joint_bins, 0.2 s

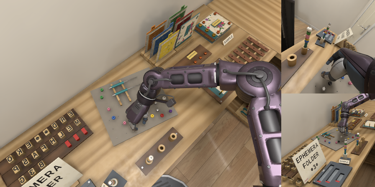R joints 99 26 -119 88 -36 56 111, 431 -12 91, -20 -6 -98, -32 95 0, 14, tips 12 21 104, 13 58 105, 5 37 62, -8 34 56, -18 33 50. Torso joints 623. Camera 269 70 737, 39 -18 -90, -37 -93 3

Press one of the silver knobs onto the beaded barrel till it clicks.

111 123 129 96 130 131 117 45 128 128 128 128 128 128 128 128 128 128 128 128 128 128 128 128
